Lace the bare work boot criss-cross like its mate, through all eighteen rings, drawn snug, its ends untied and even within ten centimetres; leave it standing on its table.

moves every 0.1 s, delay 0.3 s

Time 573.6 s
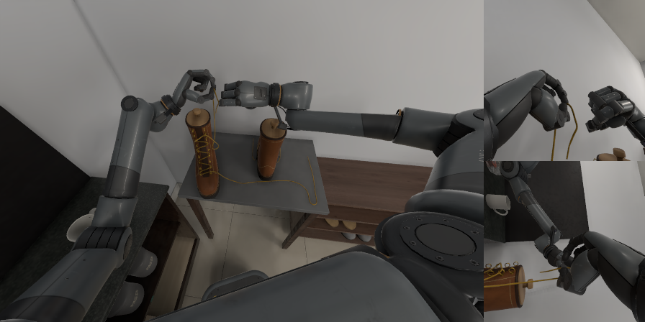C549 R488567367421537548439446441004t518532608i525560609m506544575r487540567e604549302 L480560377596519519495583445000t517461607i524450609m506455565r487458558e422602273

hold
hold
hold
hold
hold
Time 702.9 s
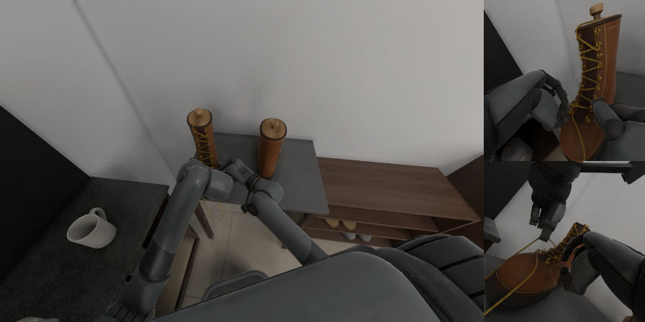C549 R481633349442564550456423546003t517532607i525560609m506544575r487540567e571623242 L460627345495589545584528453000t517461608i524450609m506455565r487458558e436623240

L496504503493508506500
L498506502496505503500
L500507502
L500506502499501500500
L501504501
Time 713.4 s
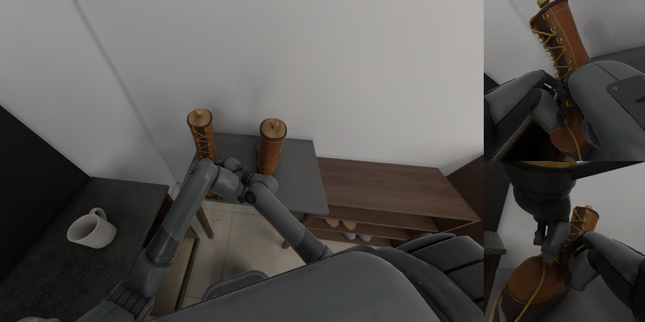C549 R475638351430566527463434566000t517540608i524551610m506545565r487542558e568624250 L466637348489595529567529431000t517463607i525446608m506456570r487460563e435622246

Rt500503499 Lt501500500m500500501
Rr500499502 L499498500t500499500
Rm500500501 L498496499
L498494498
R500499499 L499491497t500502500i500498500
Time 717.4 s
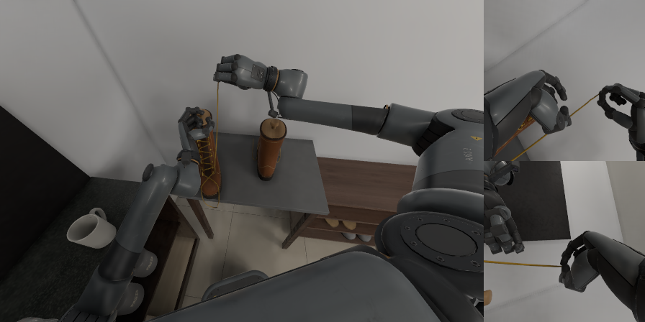C550 R484550372413519545455435439000t517539608i524550609m506544569r487541561e600552307 L473574360566481573575523438003t517468607i525440609m506456575r487460567e418620238

hold
hold
hold
hold
L503499504
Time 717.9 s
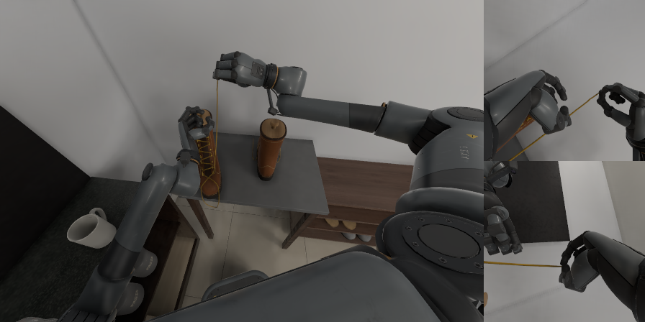C549 R483549372412518543456435438000t517539608i524550609m506544569r487541561e599552308 L473574360566480572575523438003t517468607i525440609m506456575r487460567e418619238

L508498508
L512497513
L514497516
L513497515
L510497511
L507498507
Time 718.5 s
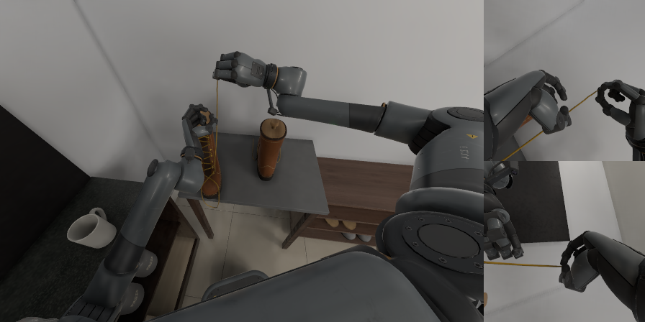C549 R483549372412518543456435438000t517539608i524550609m506544569r487541561e599552308 L476573364566480572575523438003t517468607i525440609m506456575r487460567e420619242

L504498504501500500500
hold
hold
L500500500
hold
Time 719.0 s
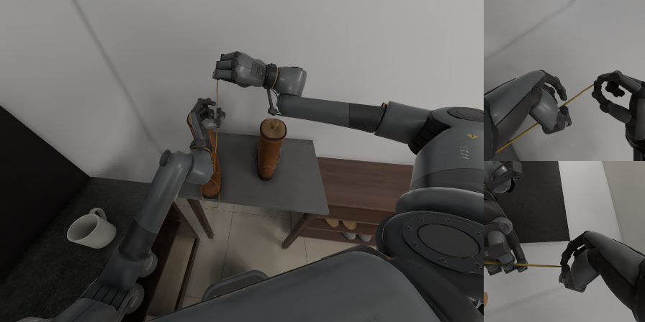C549 R483549372412518543456435438000t517539608i524550609m506544569r487541561e599552308 L481572369566480572575523438003t517468607i525440609m506456575r487460567e424619248

hold
Lt500497500i500502500
Lt500495500i499505500
Lt500495500
Lt500496500i499505500
Lt500497500i499505500
Lt500497500
Lt500496500i499505499
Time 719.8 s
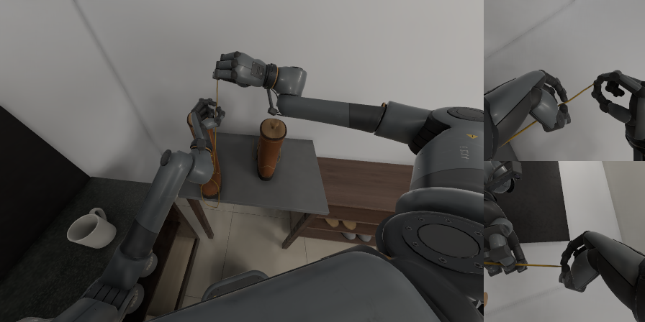C549 R483549372412518543456435438000t517539608i524550609m506544569r487541561e599552308 L481572369566479572575524438000t517463607i525444609m506456575r487460567e425619249

Lt500495500i499505499
Lt500495499i499506498
Lt500498498i500503498
Lt501495497i500505497m500500498r500500498
Li500505496m500500497r500500497
hold
Lm500500497r500500497
Lm500500497r500500497
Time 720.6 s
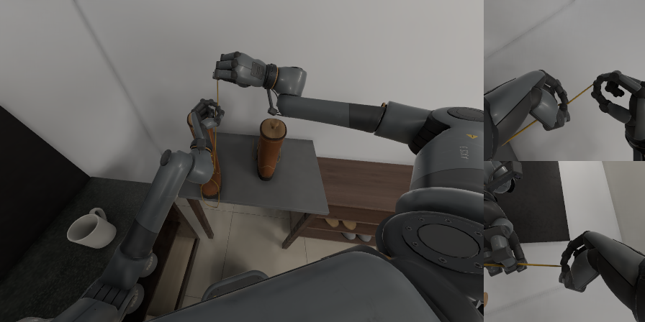C549 R483549372412518543456435438000t517539608i524550609m506544569r487541561e599552308 L481572370566479572575524438000t517461608i524449610m506456574r487460566e425619249

L500499500m500500497
Lm500500497r500500497
L500498499m500500497
L500497499m500500497r500499497
Lm500500497
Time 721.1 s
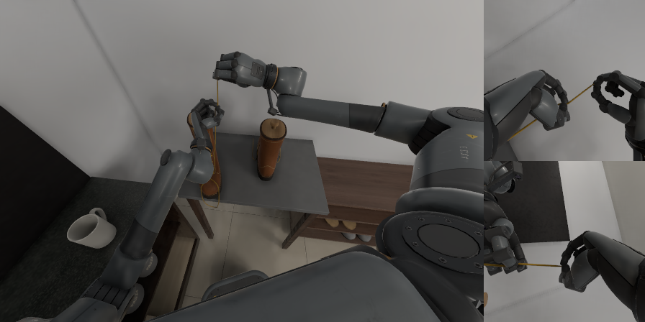C549 R483549372412518543456435438000t517539608i524550609m506544569r487541561e599552308 L481572370566479572575524438000t517460608i524449609m506456570r487460562e425618249

hold
Lr500499499
hold
R501500499
R504501498501500501500
R508501496502500503500t501502499 L500498500
R513503494503500506500t501500499i500500499m500500502r500500502 L500497500
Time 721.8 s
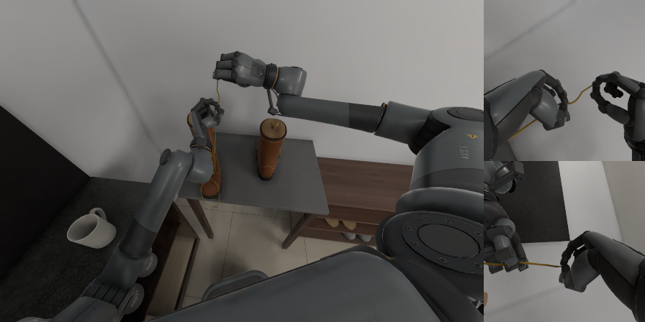C549 R483549372412518543456435438000t517539608i524550609m506544569r487541561e599552308 L481571369566479572575524438000t517460608i524449609m506456565r487458558e424618249

R517504492503500508500t501496500i501506500m500500504r500500504 L500496500
R514504493503500507500t501493500i501510500m500500506r500499505e508502492 L500496500
R510502495502500505500i501510500e505500495 L500496500
R506500497t500496500i501506500r500500502 L499497500
R505500498i500502500r500500501 L499498499
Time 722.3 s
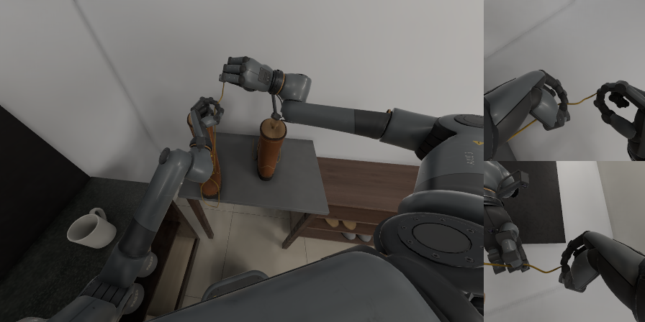C549 R489550369411509544461434435000t517538607i524551609m506544570r487541563e602554304 L481570369566479572575523438000t517460608i524449609m506456565r487458558e424618250

R509499495 L500498499
R515499492500500498500 L501497500500501501500
R516502491499500495500 L501493500502502503500
R514506492498500491500 L499487500504504506500
R508511494497500487500 L498480501506507509500
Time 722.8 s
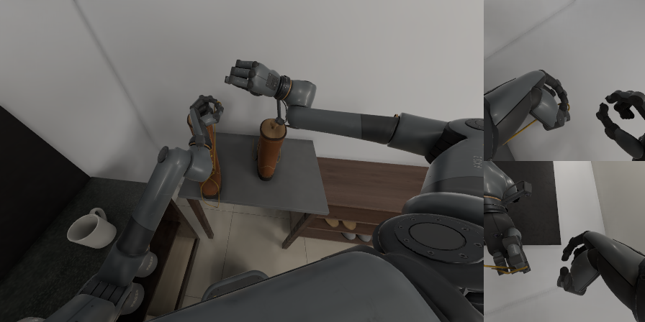C549 R493550367410505544464434434004t518532607i525561609m506544575r487540566e605553301 L481569369566479572575523438000t517460608i524449609m506456565r487458558e423617250

R503514496497501484500 L498475501508509511500
R500514497497502484500 L499473501508510513500e457462521
R500511497498502486500 L501472501508511514500e456453522
R501507498499501491500 L504472500509511513500e464452520
R501503499499500495500 L507472499509511513500e472454518
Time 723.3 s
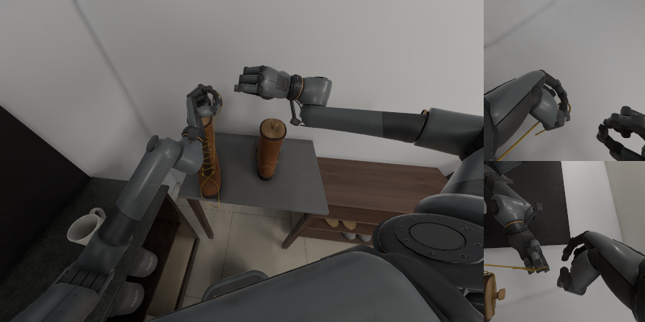C549 R499555363413523544451439437004t518532607i525561609m506544575r487540567e610546295 L481560370575482563564538434000t517460608i524449609m506456565r487458558e411609257

L509473499508510514500e479456516
R500500500 L510472499508510514500e485458515
L511473498509510513500e491463514
L511473498509510513500
L510472498508510513500
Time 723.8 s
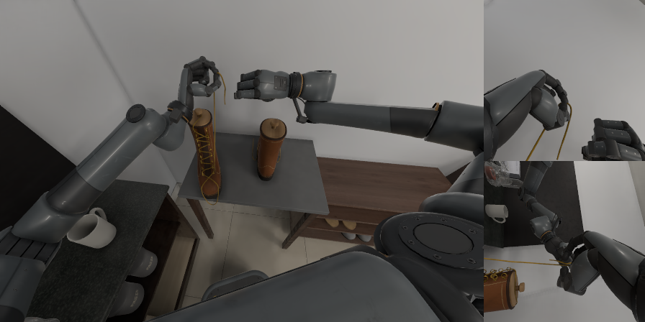C549 R499559362419537545442446439004t518532607i525561609m506544575r487540567e610542293 L484545369589494545538563432000t517460608i524449609m506456565r487458558e394585267

L510473498508510513500
L509478498507509511500
L507482499506507509500
L504489500504504505500
L502494500502501502500
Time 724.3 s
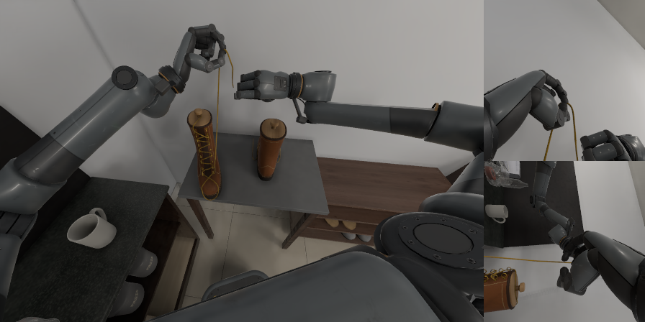C549 R499559362419537545442446439004t518532607i525561609m506544575r487540567e610542294 L490531367596512527508579439000t517460608i524449609m506456565r487458558e392570275

hold
L499499499500500500500
hold
hold
hold
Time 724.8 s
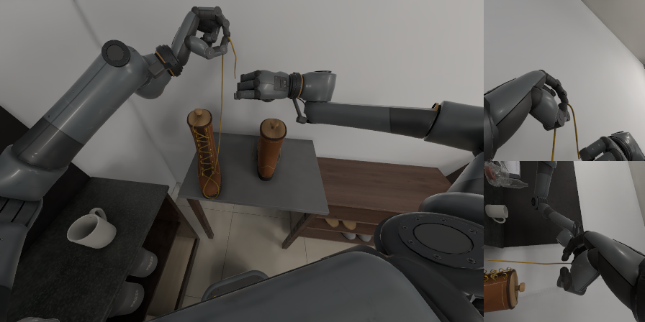C549 R499559362419537545442446439004t518532607i525561609m506544575r487540567e610542293 L493526367596519522496583444000t517460608i524449609m506456565r487458558e395567278

hold
hold
hold
hold
hold
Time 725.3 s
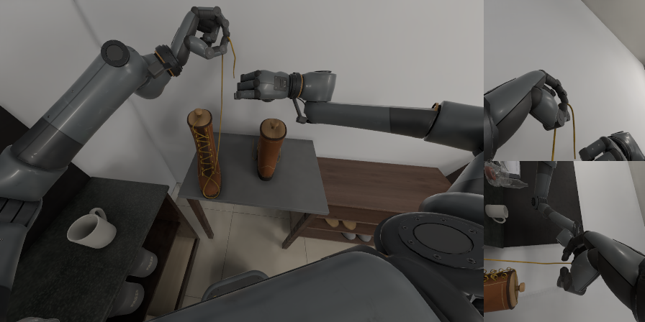C549 R499559362419537545442446439004t518532607i525561609m506544575r487540567e610542293 L492526367596519522496583444000t517460608i524449609m506456565r487458558e395567278

hold
hold
L500498500
L500495500
L500494500
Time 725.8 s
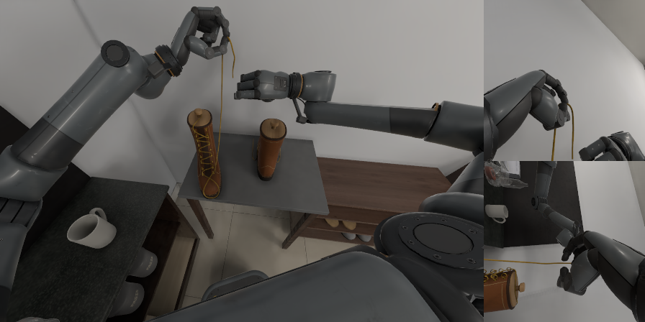C549 R499559362419537545442446439004t518532607i525561609m506544575r487540567e610542293 L492526367596519522496583444000t517460608i524449609m506456565r487458558e395567278

L500494499
L500494499
L500494500
L500494500
L500494500
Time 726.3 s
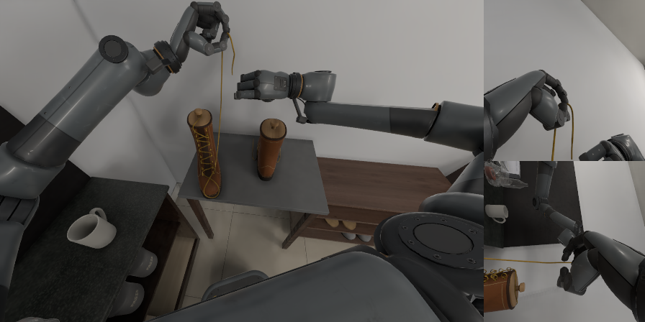C549 R499559362419537545442446439004t518532607i525561609m506544575r487540567e610542293 L493523367596519522496583444000t517460608i524449609m506456565r487458558e394565278

L500494500
L500495500
L500495499
L500494499
L500494500
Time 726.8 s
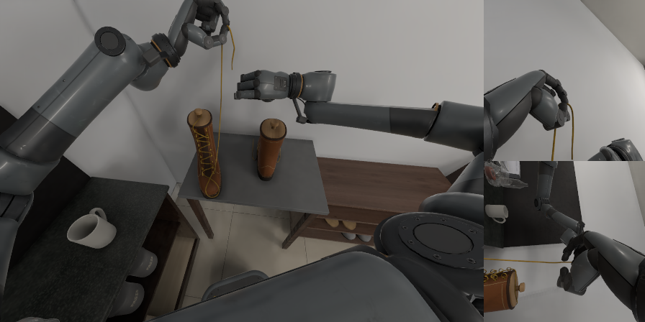C549 R499559362419537545442446439004t518532607i525561609m506544575r487540567e610542293 L493520367596518521497583444000t517460608i524449609m506456565r487458558e394563279

L500494500
L500494500501500500500
L500494499
L500494499
L500494499
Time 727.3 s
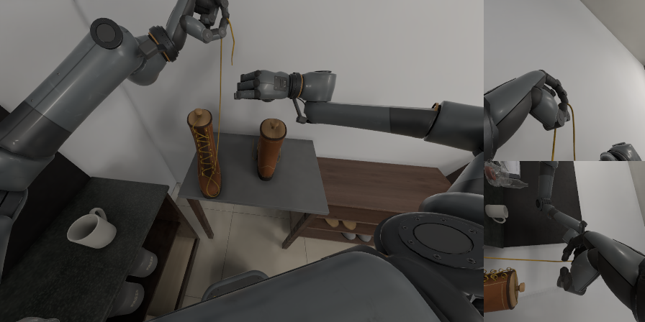C549 R499559362419537545442446439004t518532607i525561609m506544575r487540567e610542293 L493517367596518522497583444000t517460608i524449609m506456565r487458558e394560279

L500495500
L500495500
L500495500
hold
hold
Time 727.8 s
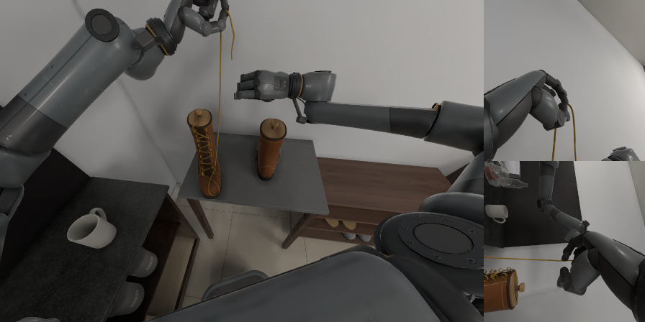C549 R499559362419537545442446439004t518532607i525561609m506544575r487540567e610542294 L493514366596518522496584445000t517460608i524449609m506456565r487458558e394558279

hold
hold
L500491500
L499481499
L499467499e499471502
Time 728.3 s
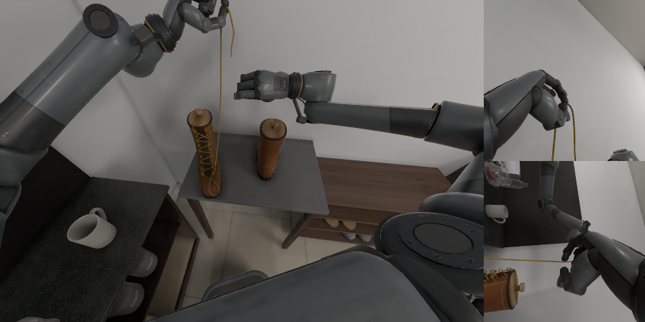C549 R499559362419537545442446439004t518532607i525561609m506544575r487540567e610542294 L493513366596518522497583445000t517460608i524449609m506456565r487458558e394557279

L500456499e502461503
L500449499e504458501
L500447500e507459500
L499447500
R500500500 L499450499
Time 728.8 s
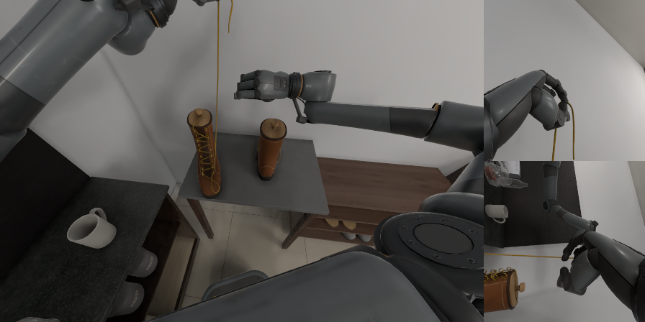C549 R499559362419537545442446439004t518532607i525561609m506544575r487540567e610542293 L493500366596518521497584445000t517460608i524449609m506456565r487458558e394546280

L500460499
L500472500
L499485500
L499494500
hold
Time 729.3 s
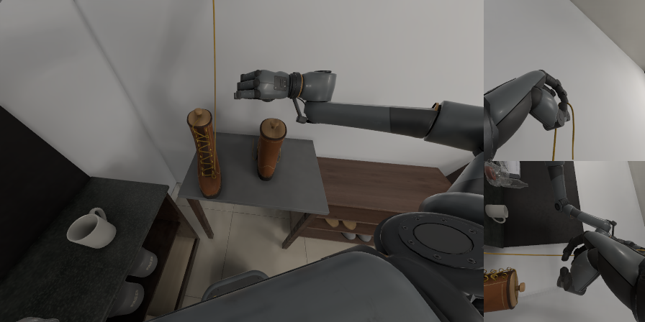C549 R499559362419537545442446439004t518532607i525561609m506544575r487540567e610542294 L492473366596518521496584445000t517460608i524449609m506456565r487458558e399527281

hold
hold
hold
hold
hold
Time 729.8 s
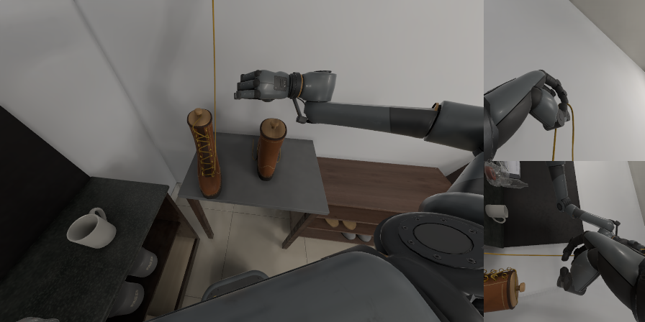C549 R499559362419537545442446439004t518532607i525561609m506544575r487540567e610542293 L492469366596518522497584445000t517460608i524449609m506456565r487458558e400525281

hold
L500500500
hold
hold
hold
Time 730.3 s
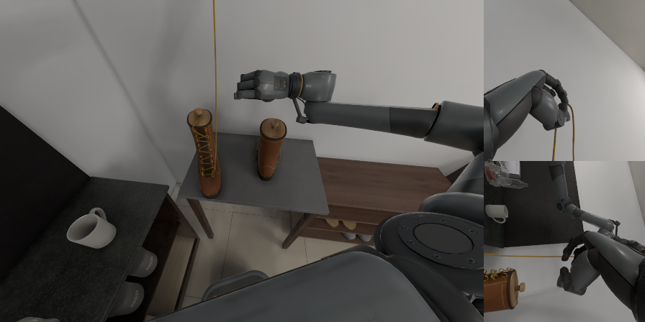C549 R499559362419537545442446439004t518532607i525561609m506544575r487540567e610542293 L492469366596518522497584445000t517460608i524449609m506456565r487458558e400525281

L500499500
L500497500
L500495499
L500494499
L500495500
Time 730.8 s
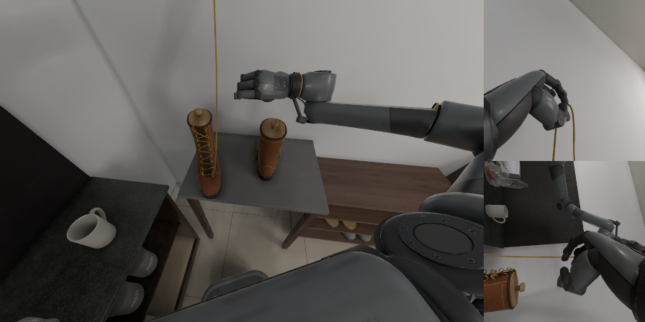C549 R499559362419537545442446439004t518532607i525561609m506544575r487540567e610542294 L492469366596518522497584445000t517460608i524449609m506456565r487458558e400525281

L500495500
L500495500
L500495499
L500495499
L500494500
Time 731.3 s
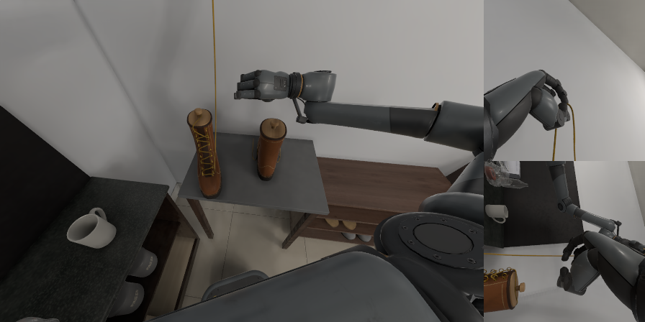C549 R499559362419537545442446439004t518532607i525561609m506544575r487540567e610542294 L492466366596518522497584445000t517460608i524449609m506456565r487458558e401523281

L500495500
L500495500
L500495500
L500494499
L500494499
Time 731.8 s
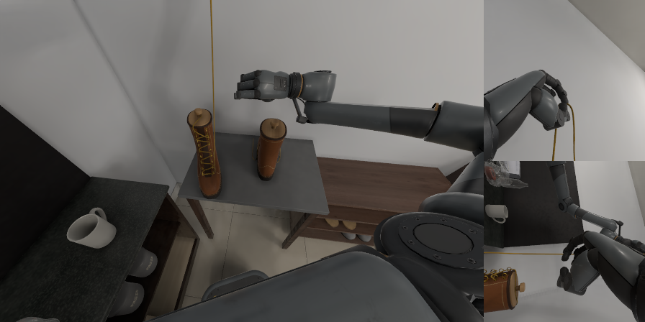C549 R499559362419537545442446439004t518532607i525561609m506544575r487540567e610542294 L492463366596518521497584445000t517460608i524449609m506456565r487458558e402522281

L500495500
L500496500
L500495500
L500494500
L500494499
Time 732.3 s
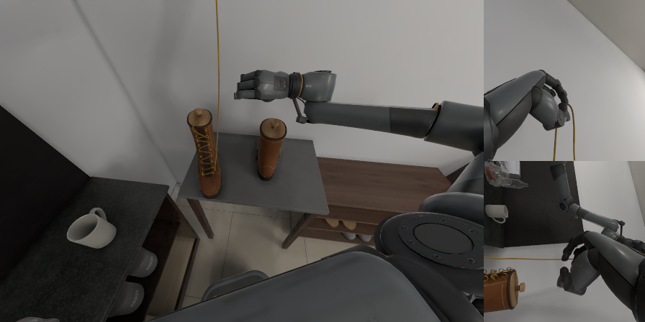C549 R499559362419537545442446439004t518532607i525561609m506544575r487540567e610542294 L492460366596518522497584445000t517460608i524449609m506456565r487458558e404520281

L500495499
L500495500
L500495500
L500495500
L500495499
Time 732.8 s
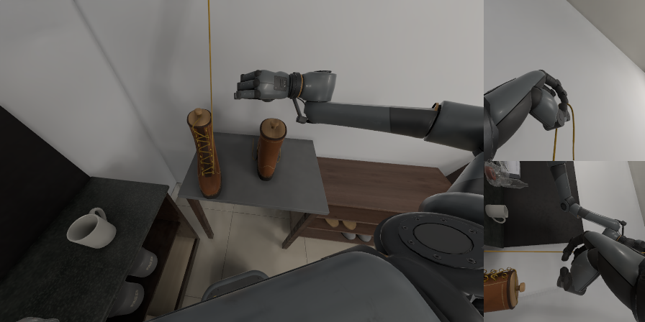C549 R499559362419537545442446439004t518532607i525561609m506544575r487540567e610542293 L492458366596518522497584445000t517460608i524449609m506456565r487458558e405519281

L500494499
L500493499
L500493499
L500494499
L500500499
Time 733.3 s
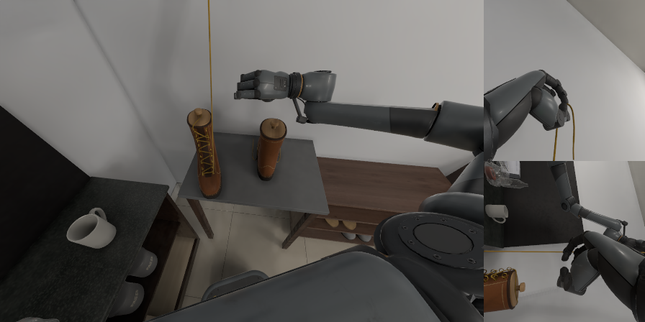C549 R499559362419537545442446439004t518532607i525561609m506544575r487540567e610542293 L492455366596518521497583445000t517460608i524449609m506456565r487458558e406518281

hold
hold
hold
L500500500
hold
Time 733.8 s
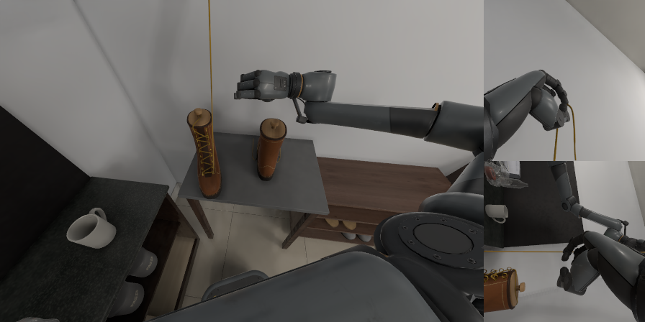C549 R499559362419537545442446439004t518532607i525561609m506544575r487540567e610542293 L492454366596518522497584445000t517461608i524450608m506456565r487458558e406517281

hold
hold
hold
L500499500
L500498500
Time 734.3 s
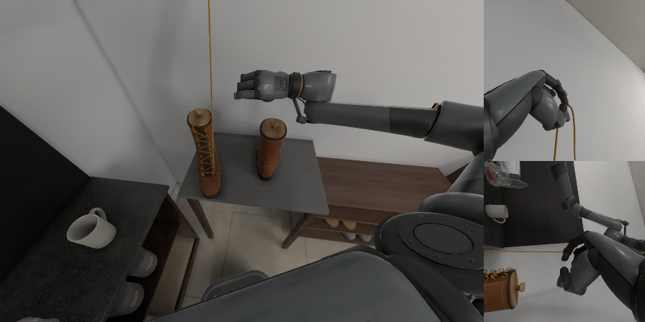C549 R499559362419537545442446439004t518532607i525561609m506544575r487540567e610542293 L492454366596518522497584445000t517461608i524450608m506456565r487458558e406517282

L500497499
L500496499
L500496499
L500500499
hold
L500500499
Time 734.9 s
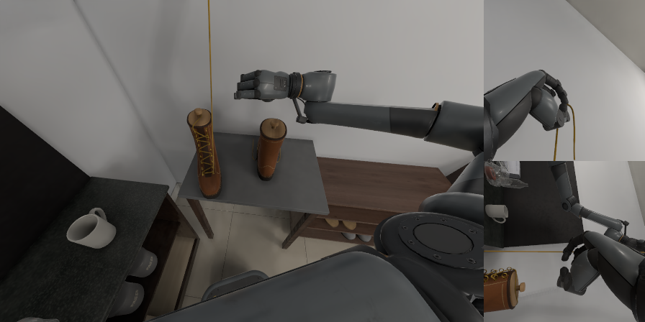C549 R499559362419537545442446439004t518532607i525561609m506544575r487540567e610542293 L492453366596518522497583445000t517461608i524450608m506456565r487458558e407517282

hold
hold
hold
hold
hold
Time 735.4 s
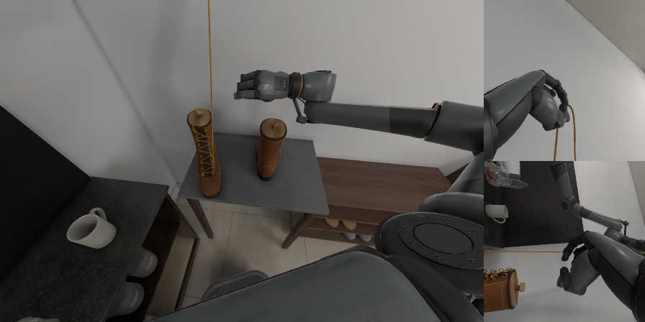C549 R499559362419537545442446439004t518532607i525561609m506544575r487540567e610542293 L492454366596518522497584445000t516461608i524450608m506456565r487458558e407517282

L501501499
L503507501
L507515504
L513528508
L517540510
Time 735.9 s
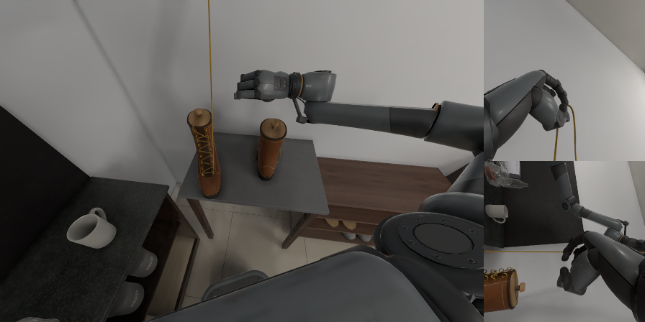C549 R499559362419537545442446439004t518532607i525561609m506544575r487540567e610542293 L492454366596518522497584445000t517461608i524450608m506456565r487458558e407517282

L520547512
L520548513
L515549511500500499500
L509550508
L500551506e496538505
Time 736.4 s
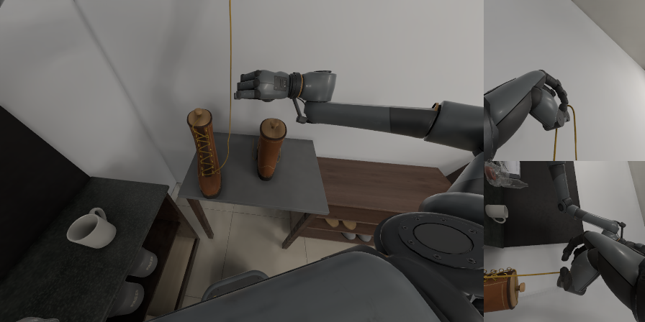C549 R499559362419537545442446439004t518532607i525561609m506544575r487540567e610542293 L500470370596518522497584445000t517460608i524450608m506456565r487458558e406526285

L491551504e492542499
L487552502e493548497
L485552502500501500500e496552495
L485552503e499550493
L486551502
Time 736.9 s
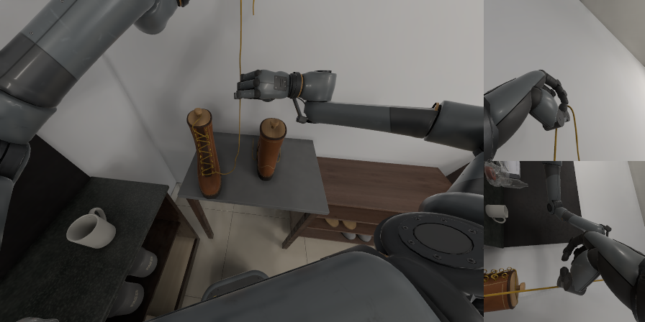C549 R499559362419537545442446439004t518532607i525561609m506544575r487540567e610542293 L502498375596517522498584445000t517460608i524450608m506456565r487458558e404545288

R499501500 L486553502
R498501501 L486552502
R496504502 L486551502
R493506503 L486549503e511536487
R490508505 L486542502e508527488
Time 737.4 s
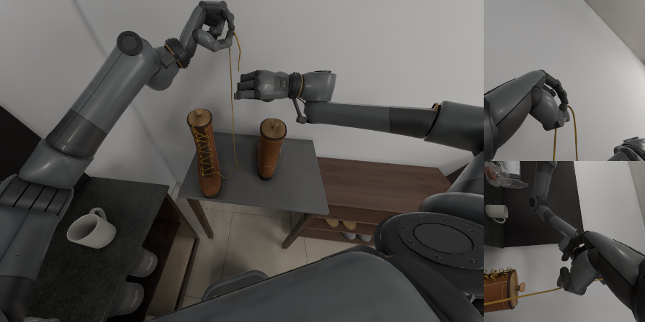C549 R499559362419537545442446439004t518532607i525561609m506544575r487540567e610543294 L494527376596517522497583445000t517460608i524450608m506456565r487458558e404572284

R488509506 L487533501e506520489
R488510506 L488525500e504515491
R488509505 L489519499e502511493
R490508504500501500500 L491514498e501508494
R492506503 L492510499e501505496
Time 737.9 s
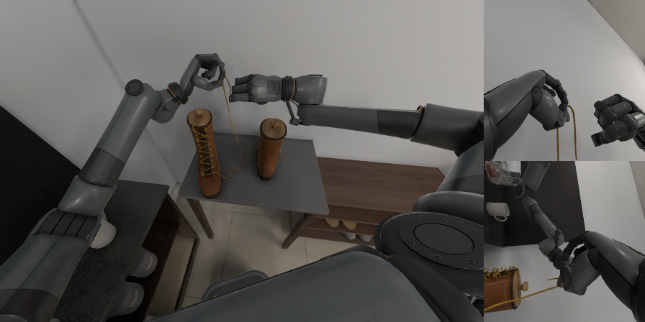C549 R495563365419538545442446439004t518532607i525561609m506544575r487540567e607546298 L487551377596518522497583445000t517460608i524450608m506456565r487458558e409590277

R496504502 L495507500e500503497
R498502501 L498503500e500501499
hold
hold
hold
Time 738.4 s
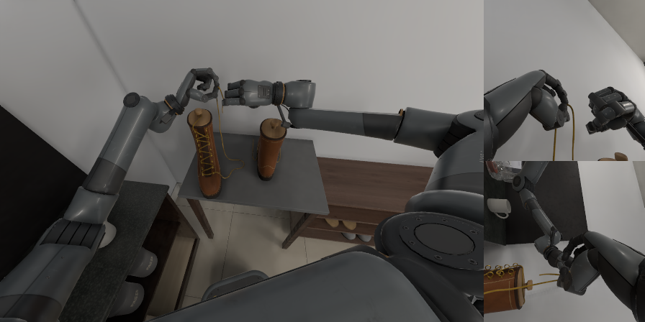C549 R490567367419538545441446440004t518532607i525561609m506544575r487540567e605549302 L482559377596518521497583445000t516460608i524450608m506456565r487458558e410594274

hold
hold
hold
hold
hold
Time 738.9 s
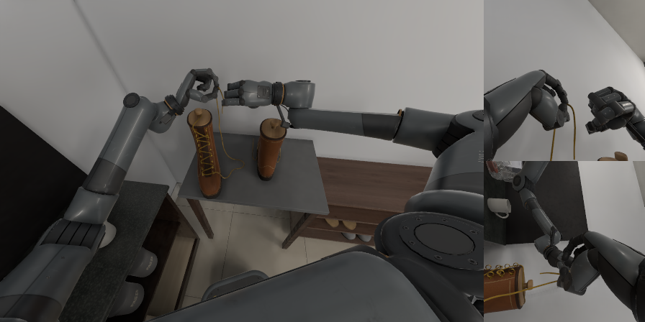C549 R490567367419538545441446440004t518532607i525561609m506544575r487540567e604550302 L482559377596518521497583445000t516460608i524450608m506456565r487458558e410594274

hold
hold
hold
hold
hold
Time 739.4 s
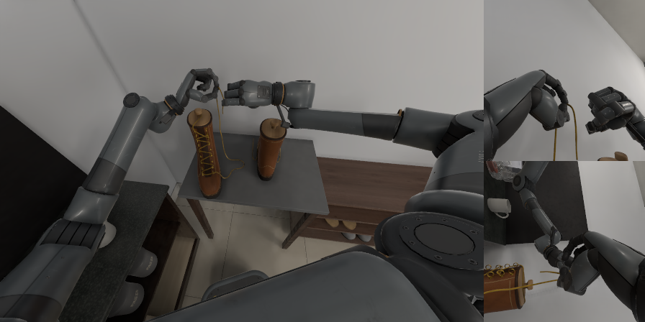C549 R490567367419538545441446440004t518532607i525561609m506544575r487540567e604550302 L482559377596518521497583445000t516460608i524450608m506456565r487458558e410594274

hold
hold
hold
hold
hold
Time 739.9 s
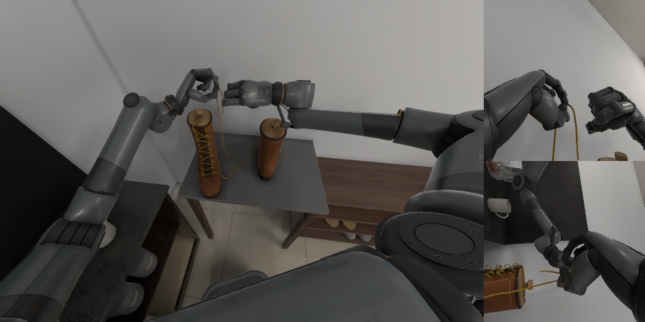C549 R490567367419538545441446440004t518532607i525561609m506544575r487540567e604550302 L482559377596518521497583445000t516460608i524450608m506456565r487458558e410594274

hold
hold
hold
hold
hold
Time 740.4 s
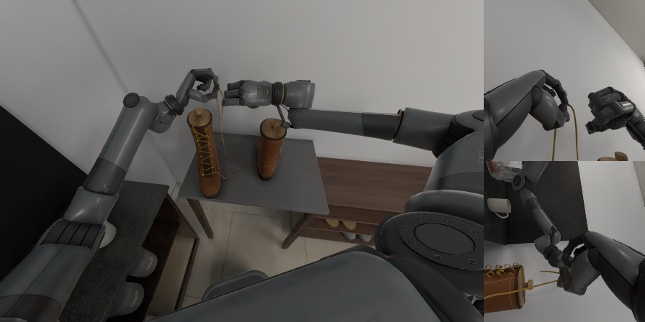C549 R490567367419538545441446440004t518532607i525561609m506544575r487540567e604550302 L482559377596518521497583445000t516460608i524450608m506456565r487458558e410594274

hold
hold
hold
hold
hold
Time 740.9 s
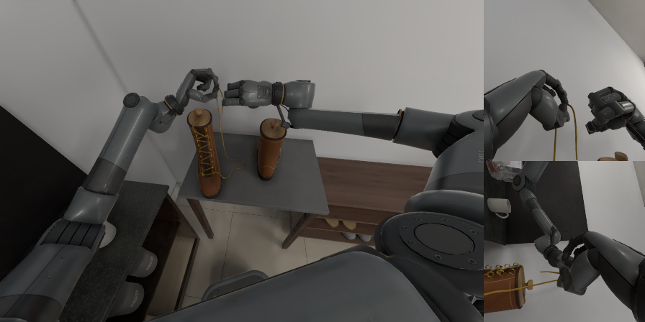C549 R490567367419538545441446440004t518532607i525561609m506544575r487540567e604550302 L482559377596518521497583445000t516460608i524450608m506456565r487458558e410594274

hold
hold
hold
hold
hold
